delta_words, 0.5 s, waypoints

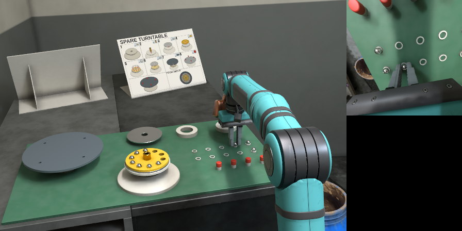R 188 673 1256, 0 100 0, -98 0 -18, 15. Camera 701, -2 41 91, 100 5 0

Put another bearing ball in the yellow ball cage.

R left 18 up 17 near 9 ccw 2 close 15
